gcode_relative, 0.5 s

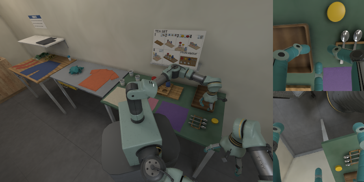R 410 -191 197, 0 0 -100, 0 100 0, 142, tips 0 -82 147, 71 41 147, -71 41 147. L 588 181 95, 7 2 -100, -26 -96 -4, 41, tips 0 29 146, 25 -14 146, -25 -14 147. Base. Camera 17 -368 892, 5 75 -66, 98 -18 -13

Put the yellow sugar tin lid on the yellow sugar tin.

T1 G91 G1 X0.0 Y-0.4 Z-0.1
T2 G91 G1 X21.9 Y-65.1 Z-20.8 A-0.5 B1.8 C-8.1 S56.1
T2 M100 (thumb) 0.0 5.0 0.0
T2 M100 (index) 4.6 -2.4 0.0
T2 M100 (middle) -4.0 -2.4 0.1
